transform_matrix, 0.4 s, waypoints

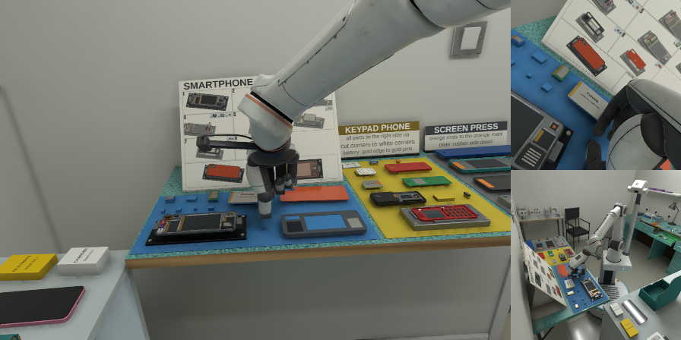R 507 -334 11, -1 0 -100, 50 -87 0, 2, tips 25 49 155, 26 83 156, 9 62 105, -14 57 94, -30 56 85. Camera 199 216 378, 47 -79 -39, -87 -48 -6
matrix: 0.869 0.495 -0.008 0.507 0.495 -0.869 -0.002 -0.334 -0.008 -0.003 -1.000 0.011; gripper: 0.002; thumb: 0.025 0.049 0.155; index: 0.026 0.083 0.156; middle: 0.009 0.062 0.105; ring: -0.014 0.057 0.094; little: -0.030 0.056 0.085

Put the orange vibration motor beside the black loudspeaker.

matrix: 0.869 0.495 -0.006 0.507 0.495 -0.869 -0.002 -0.334 -0.007 -0.001 -1.000 0.007; gripper: 0.001; thumb: 0.025 0.050 0.154; index: 0.026 0.084 0.157; middle: 0.008 0.062 0.105
